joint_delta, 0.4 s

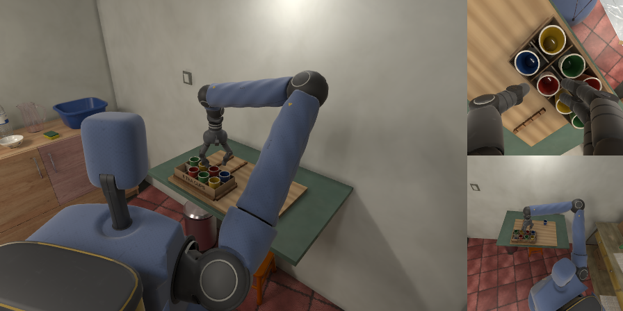R joints 132 18 -118 102 -68 36 62, 731 -19 135, 0 1 -100, -31 95 0, 57, tips 0 -41 177, 15 39 178, -15 39 178. Torso joints 523. Camera -330 -344 803, 85 19 -49, 23 -97 2

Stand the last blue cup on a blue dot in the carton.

R517560444492488498408501t500500500i500500500m500500500
